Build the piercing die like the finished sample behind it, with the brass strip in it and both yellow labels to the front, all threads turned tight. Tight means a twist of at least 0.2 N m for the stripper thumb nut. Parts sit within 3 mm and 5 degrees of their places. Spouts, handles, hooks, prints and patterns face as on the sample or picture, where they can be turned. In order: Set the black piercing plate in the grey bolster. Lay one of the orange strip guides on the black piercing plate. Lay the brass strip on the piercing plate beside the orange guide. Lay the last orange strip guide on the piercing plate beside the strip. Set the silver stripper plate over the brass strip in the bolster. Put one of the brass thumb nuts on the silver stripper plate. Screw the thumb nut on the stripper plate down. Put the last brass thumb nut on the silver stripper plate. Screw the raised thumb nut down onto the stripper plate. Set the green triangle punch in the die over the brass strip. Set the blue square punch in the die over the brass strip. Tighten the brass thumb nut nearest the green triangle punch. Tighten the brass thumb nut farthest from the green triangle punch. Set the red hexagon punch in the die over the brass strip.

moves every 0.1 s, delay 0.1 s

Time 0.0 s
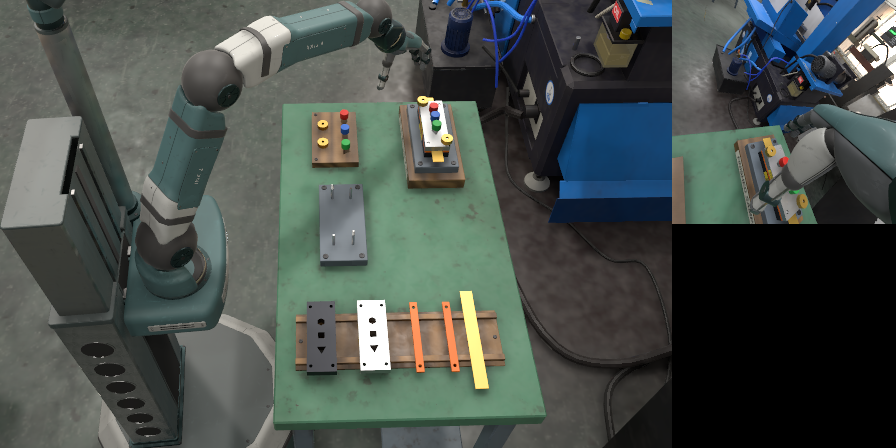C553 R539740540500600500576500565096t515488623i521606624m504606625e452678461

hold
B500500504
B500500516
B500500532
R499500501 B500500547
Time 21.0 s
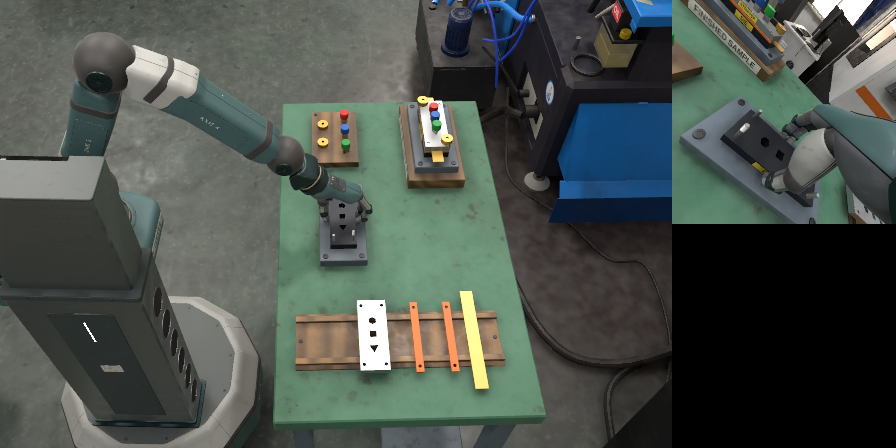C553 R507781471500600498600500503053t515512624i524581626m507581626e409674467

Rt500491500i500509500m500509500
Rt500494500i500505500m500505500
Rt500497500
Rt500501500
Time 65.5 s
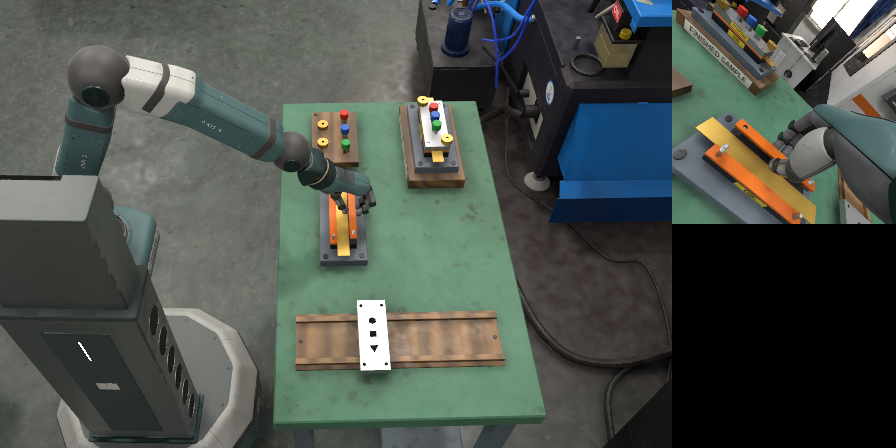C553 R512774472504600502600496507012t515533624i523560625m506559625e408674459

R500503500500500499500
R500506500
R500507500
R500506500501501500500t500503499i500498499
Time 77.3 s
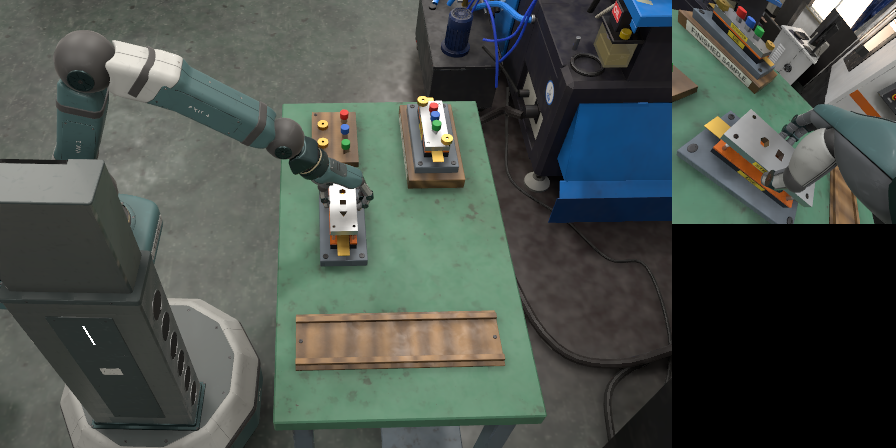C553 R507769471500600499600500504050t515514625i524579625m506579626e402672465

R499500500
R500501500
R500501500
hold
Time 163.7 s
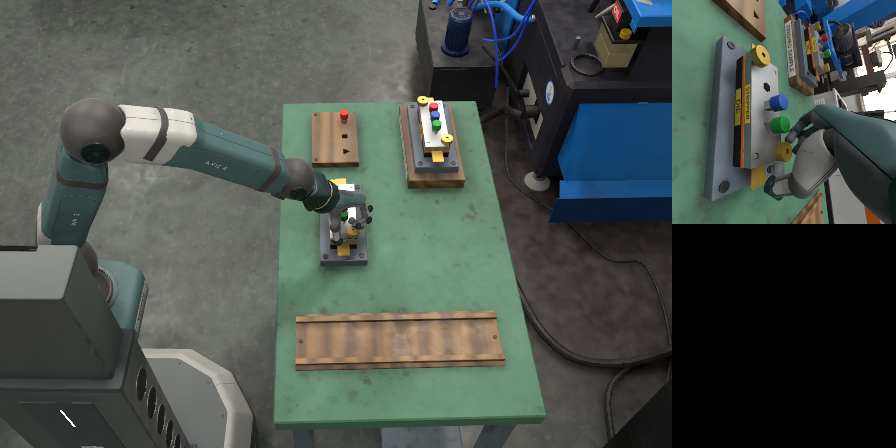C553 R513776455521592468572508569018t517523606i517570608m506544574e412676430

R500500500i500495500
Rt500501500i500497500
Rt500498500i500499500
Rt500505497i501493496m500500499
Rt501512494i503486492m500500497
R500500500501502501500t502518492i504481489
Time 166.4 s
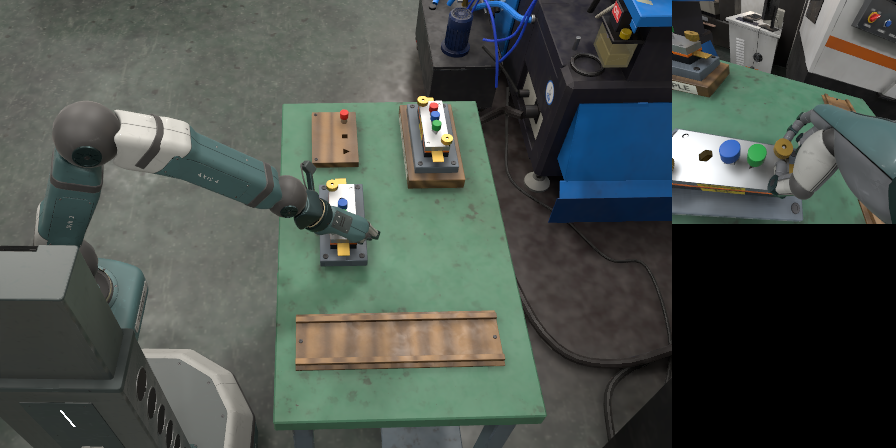C553 R511776456505592538595508470019t514524606i519572609m506544564e410675428

Rt502499500i498499500m500500506
Rm500500506
Ri500499500
Rt501500500
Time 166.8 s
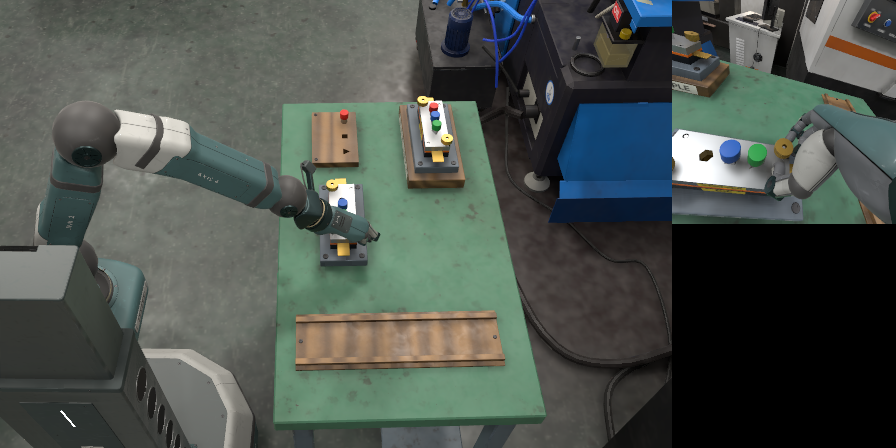C553 R511776456505592538595508469020t516522606i517572608m506544573e410675428

hold
hold
R502499500492490502500
R504499500484479504500
R504500501479472504500
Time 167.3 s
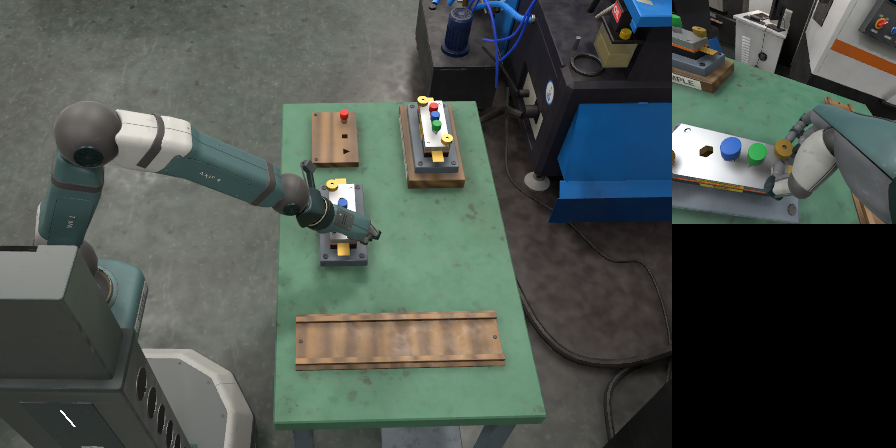C553 R512776456500595531597507478020t517522606i517572608m506544574e411675428

R503500501478468502500
R501499502478466499500
R500499502479465497500
R500499502480465494500
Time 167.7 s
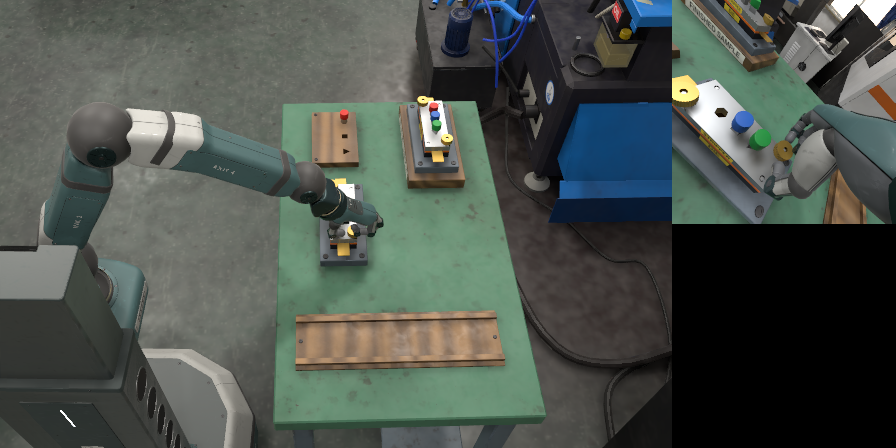C553 R512776455493600494596508527020t517522606i517572608m506544574e415677430

R500499502480466491500
R499500502482468488500
R499500502484473488500
R499500501490484492500
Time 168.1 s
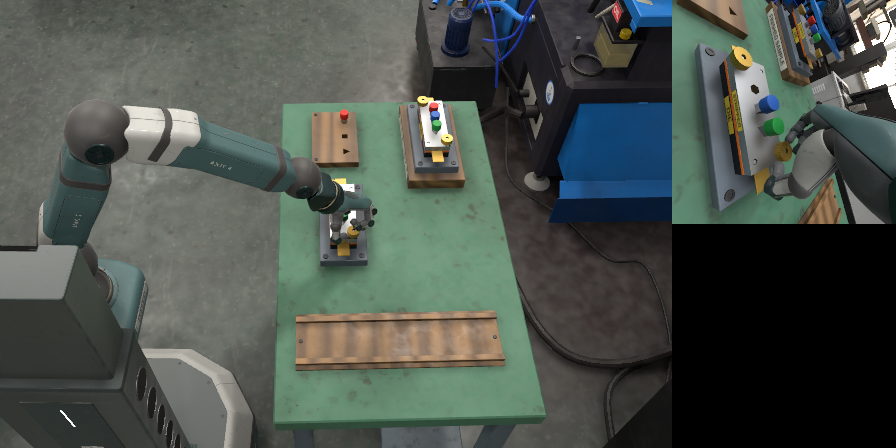C553 R513776455514595472578507562020t517522606i517572608m506544574e413677430

R500500500496494497500t500505500i500495500
hold
Ri501495500
Ri501495500
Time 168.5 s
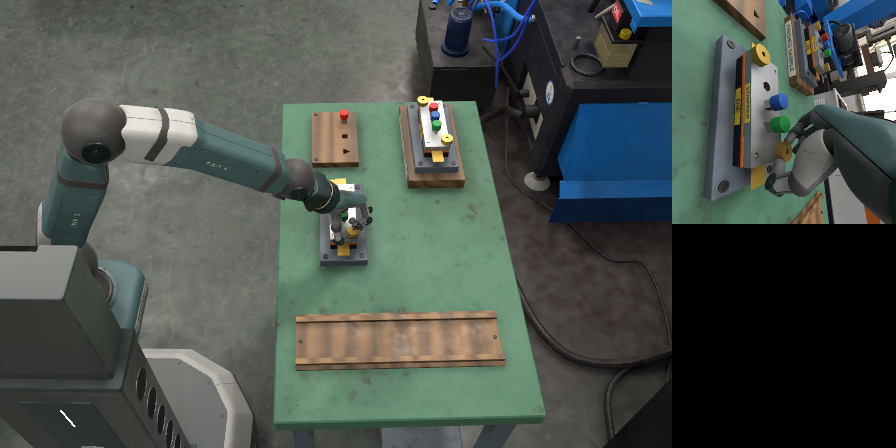C553 R513776454521592468572508569013t517527606i517567608m506544574e412676430

Ri501495500
Rt501502500i500500499
Rt501500500i500499499
Rt501505497i501492496m500500499
Rt501512495i503484493m500500497
Rt502518492i504480489
R499499500501502501500t501517492m500500497
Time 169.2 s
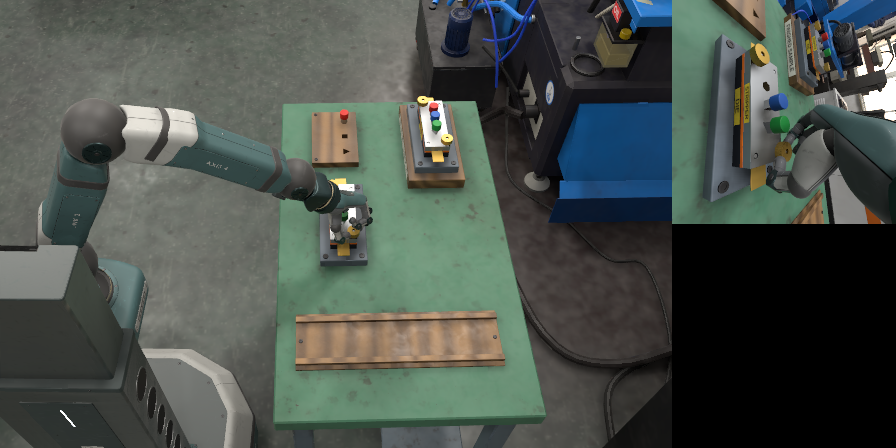C553 R513776454521592468572508569010t518529606i518565608m506544573e412676430

R499499500507511505500t502518492i504480489m500500497
R500499499513521510500m500500497
R499499497517529512500t503518491i504480488m500500497
R499499496519533511500m500500497
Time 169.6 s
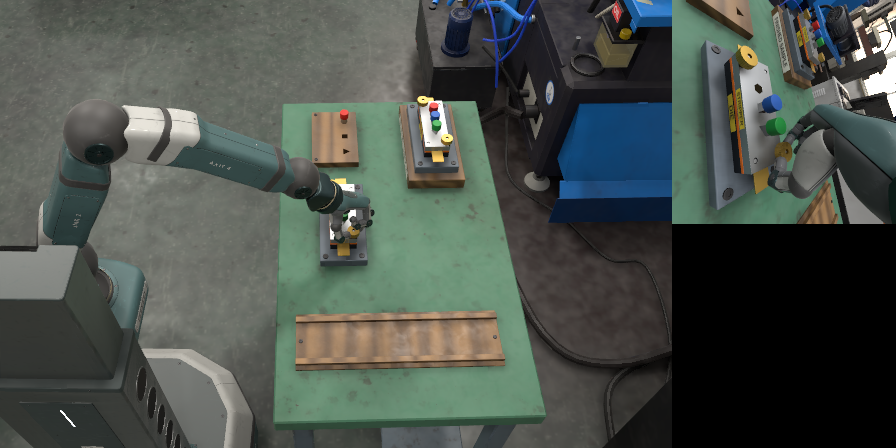C553 R513776455510596474581507558009t516530606i517564608m506544569e413677430

R498500496520536508500
R497500496521536505500i502481490m500500497
R496500495522536502500
R496500496522534500500
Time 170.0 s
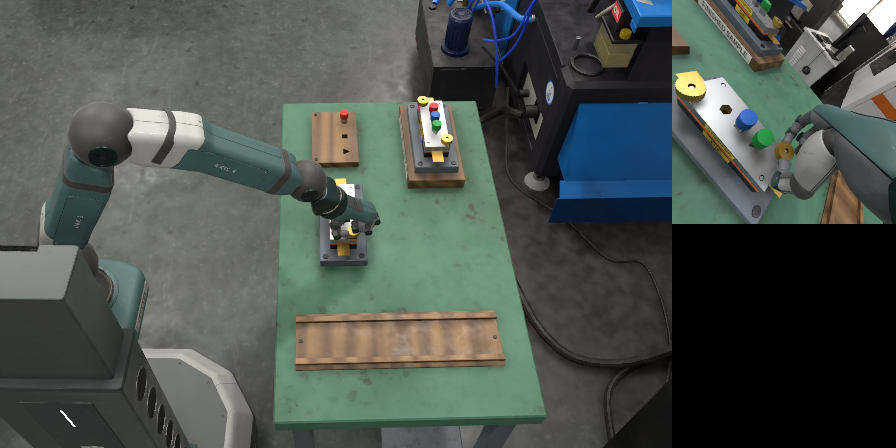C553 R512776455491600503598508516008t513531606i520564607m506544565e414677429

R495501497521531497500t508517491m500501498
R495502496520527496500
R495501496513517497500
hold
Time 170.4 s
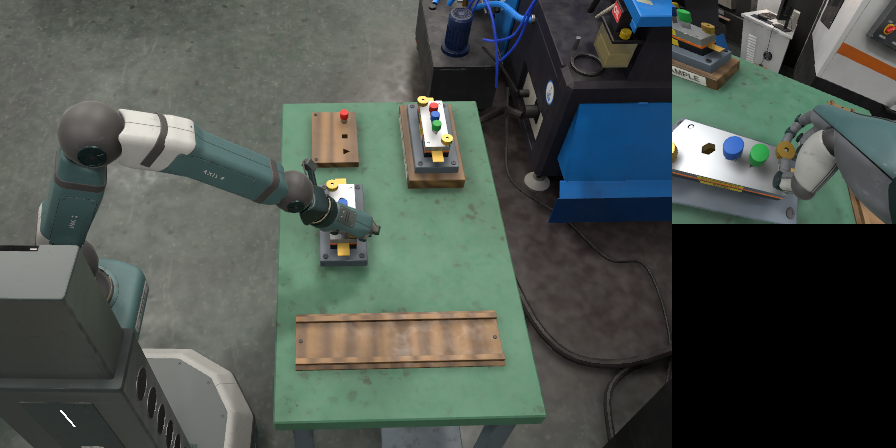C553 R512776457502594534596507475008t511532605i520565609m506545563e411676428

R496501495501502500500i501479487
hold
Rt506512495i501483490
R496501495t502504499i500494498
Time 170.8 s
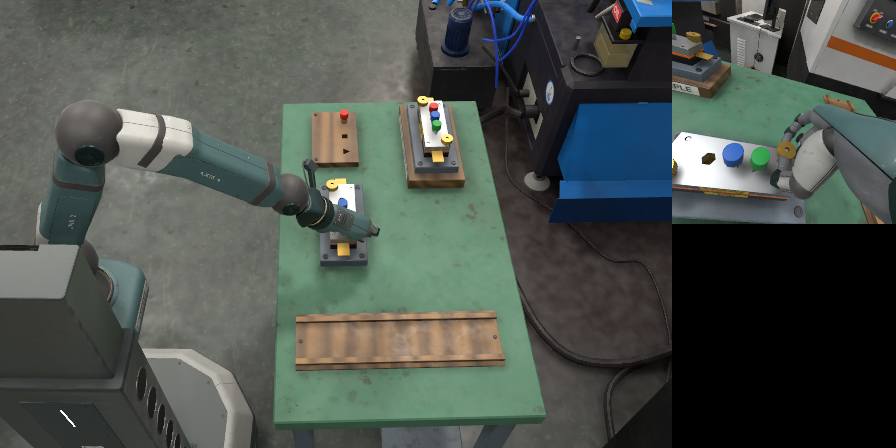C553 R512776457505592538595508470008t514532605i521565609m506545562e411675428

Rt499499500i498501500
Rt497496501i496503500
R497501497t498494501i499503499
Rt500492501i498505498m500499505
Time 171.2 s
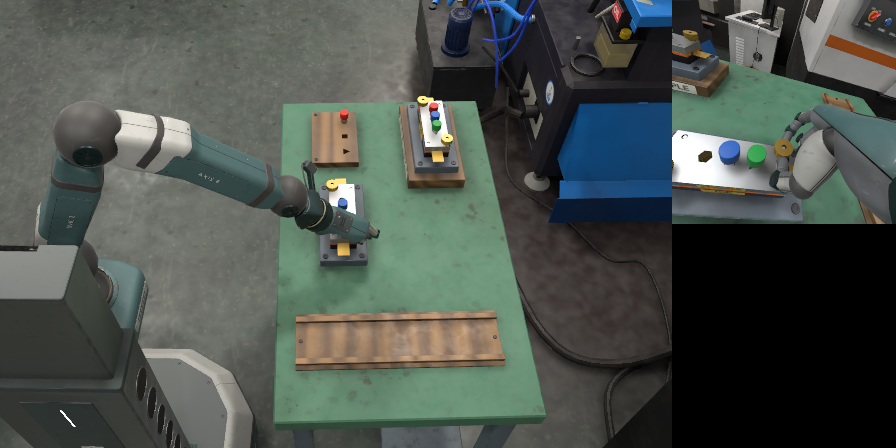C553 R511777456505592538595508469012t514529606i521569610m506545562e410675428

Rt502494500i497504498m500499506
Ri495503498m500500507
Rt502499500i497500499m500500506
Ri499499500m500500505
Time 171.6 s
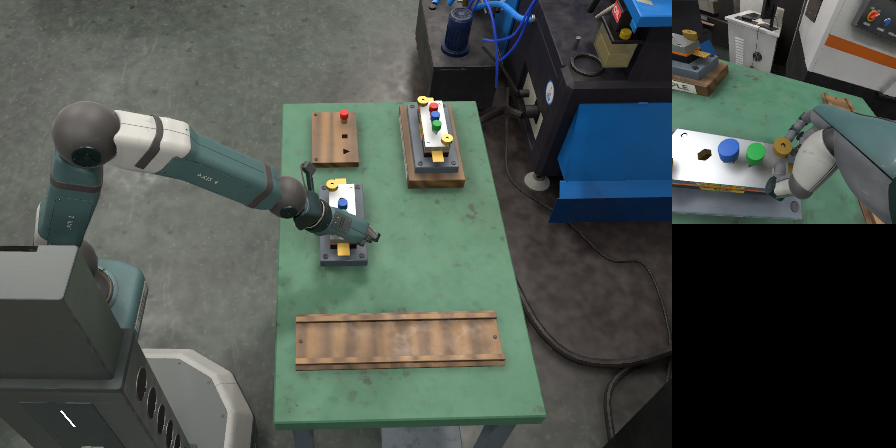C553 R511777456505592538595508469021t515522606i517573607m506544569e410675428

Rm500500504
Ri500499500m500500502
hold
R500498500
R502491497499500500500
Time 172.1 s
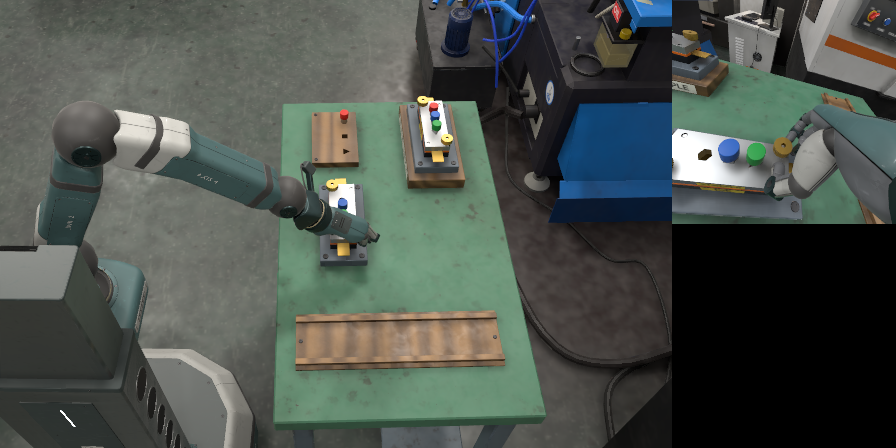C553 R511777456505592538595508469020t516522606i517572608m506544574e410675428

R504483495498499500500
R503479493498499501500
R500479495497497501500
R499481506492489501500
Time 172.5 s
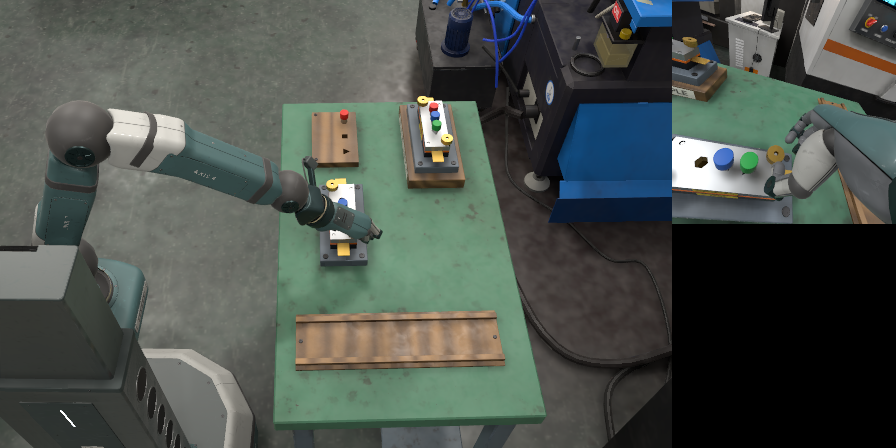C553 R512771454504593536595508470020t516522606i517572607m506544574e408674427

R498486520487479502500
R495492534482468501500
R491496543479460498500
R486499549477455493500
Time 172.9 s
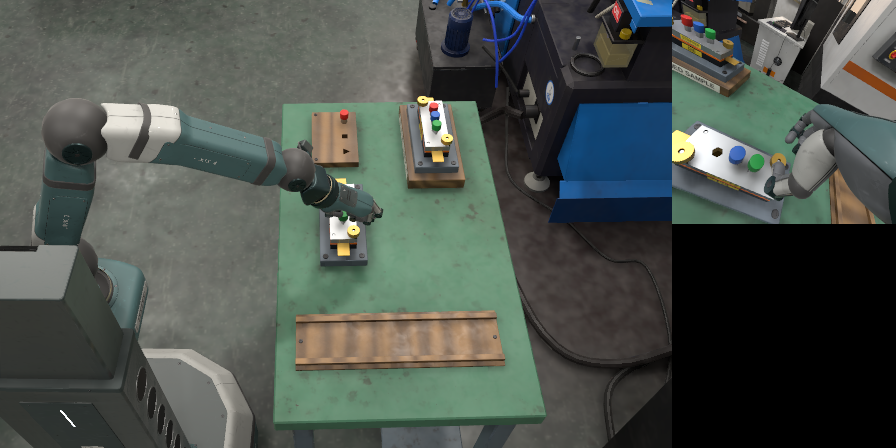C553 R511765460495598520600506496020t516522606i517572607m506544574e407674428

R483501551478453490500
R480504548479454486500
R479506543482458483500
R480507534486466483500
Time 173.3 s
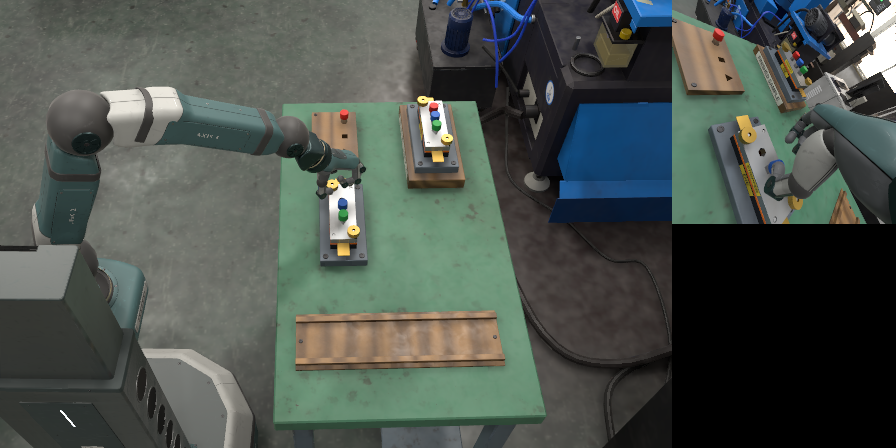C553 R505765478507599486582502557020t516522606i517572607m506544574e406674434

R485507526489474486500
R493509514494485491500
R500512504
R504514498500500499500
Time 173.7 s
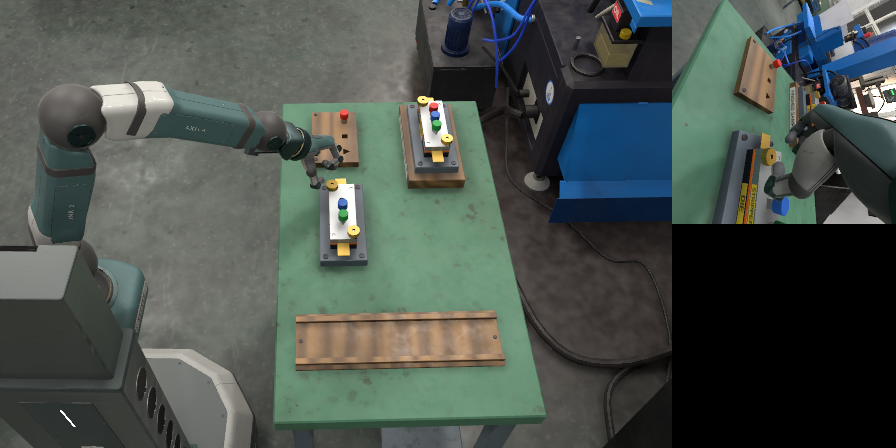C553 R500768488534592478554500584020t516522606i517572607m506544574e403674436

R505515497
R505515497
R504513497500500499500
R502507498
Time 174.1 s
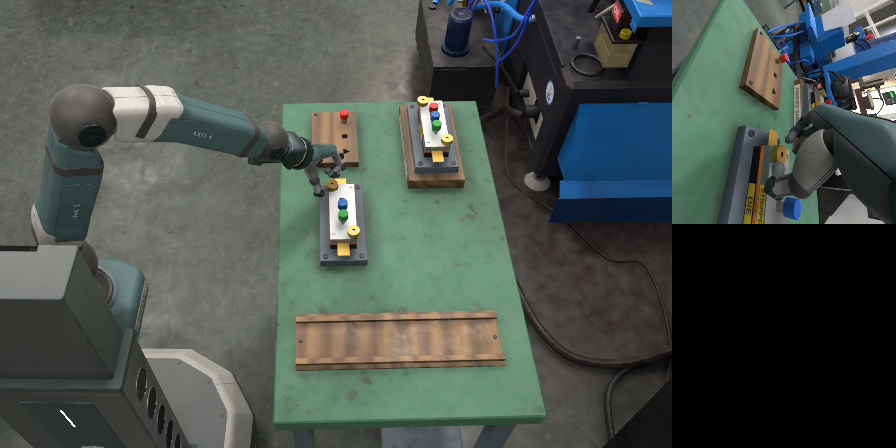C553 R502774487535591478554500584020t516522606i517572607m506544574e407675437

R501502499500500500500
hold
R500500500
hold
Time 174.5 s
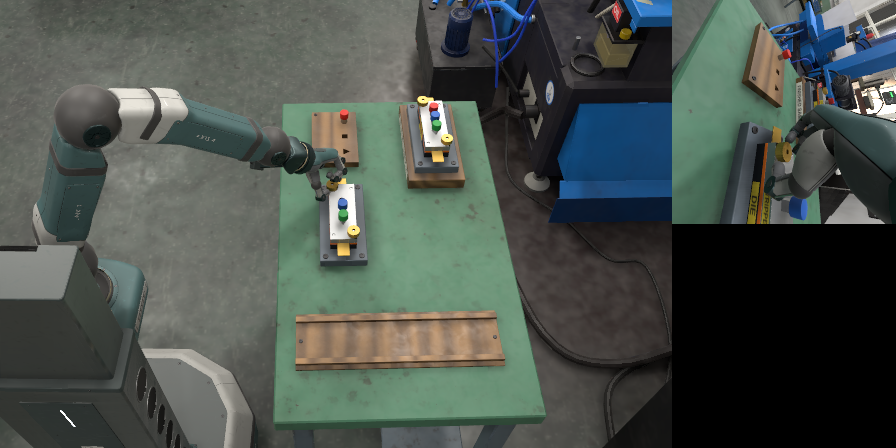C553 R503776486535591478554500584020t516522606i517572607m506544574e408676438

hold
Rt501505500i501495500
hold
Ri501495500
Ri500495500
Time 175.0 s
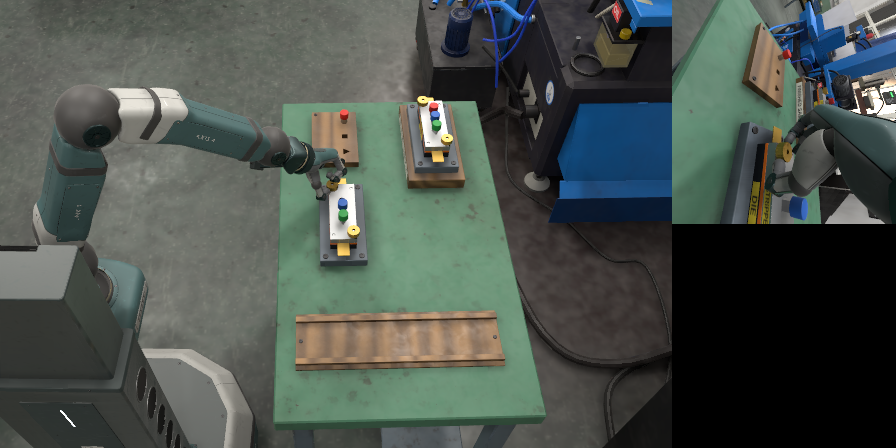C553 R503776486535591478554500584014t517526607i518567607m506544574e408676438

Rt500501500i500495500
Rt500500499i500498499
Rt500507497i501492496m500500498
Rt501513494i503487493m500500497
R500500500501501501500t502515494i503485492m500500497
R500500499505510507500t502515493i503484491m500500497
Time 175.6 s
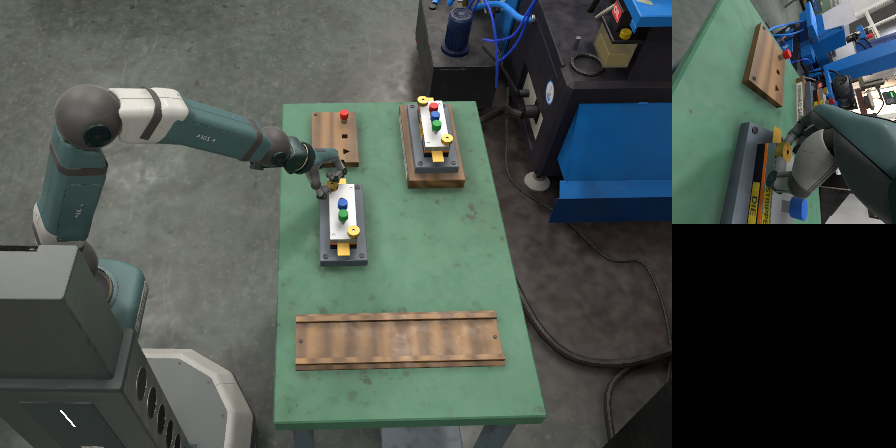C553 R503776486535591478554500584011t517528606i518564607m506544572e408676438

R501500499511520514500t501514494i502485492m500500497
R501500498516527517500t502511495i503488494m500500497
R501500498518531516500t503513494i503486493m500500497
R501500497520533514500t504515493i503484492m500500497
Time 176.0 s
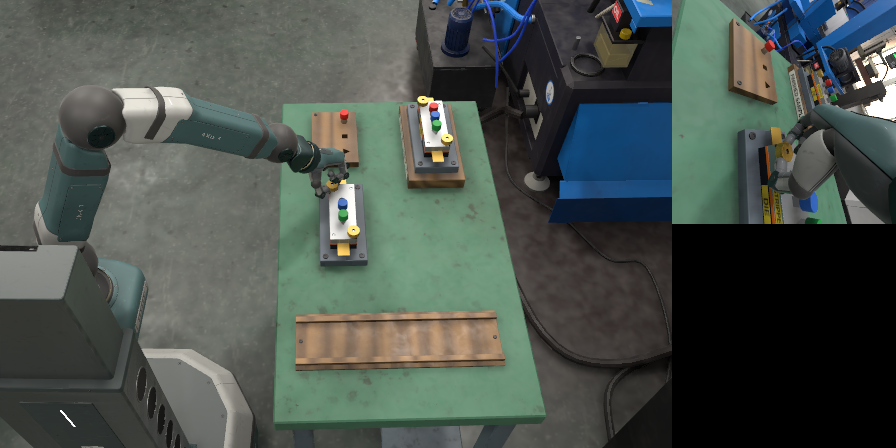C553 R502776486515598484573500569010t515529606i518564607m506544568e410677438

R500500497522534511500t504516492i502484492m500500497
R499501497523534508500t504519491i503481491m500500497
R499501496524532506500
R498502497523529504500t505519490m500501498
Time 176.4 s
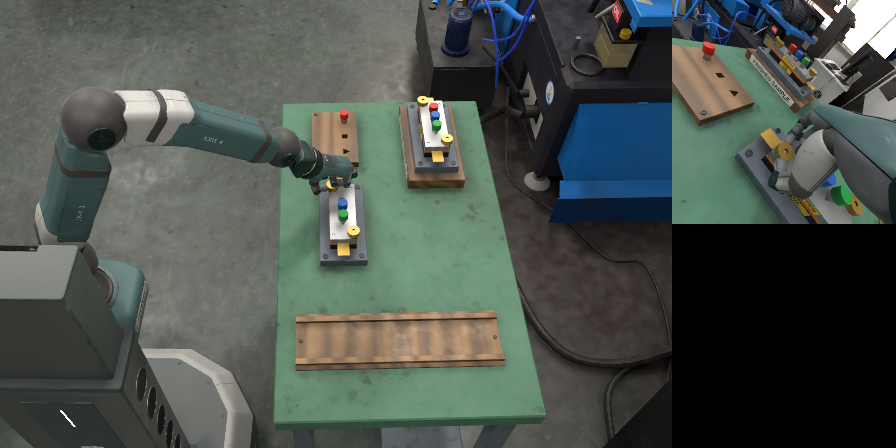C553 R502776487497599513596499527010t515529607i518564607m506544565e410676437

R498503497521524502500
R498502497514515501500
hold
R499502498
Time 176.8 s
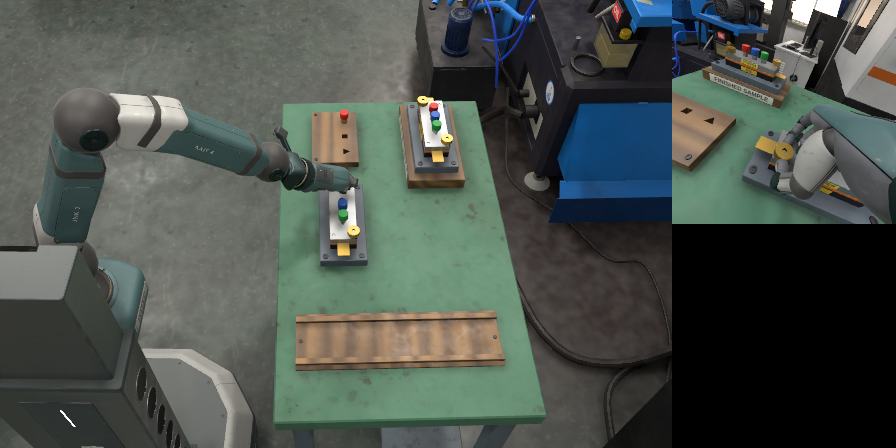C553 R502776488504591542600499493011t513529607i518564607m506545563e408675435

hold
Rt506515493i503485493
Rt502505498i501494498
Rt500499500i500501500
Rt499496501i499503500
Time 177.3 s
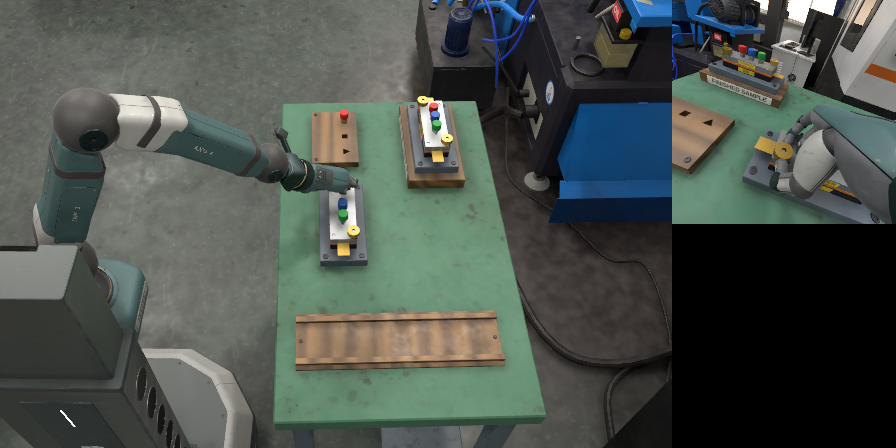C553 R502776487503591542600499493011t514529607i518564607m506545563e408675435

Rt498494500i498505500
Rt501493501i499506500m500499505
Rt502497499m500499506
Rt504499499m500500506
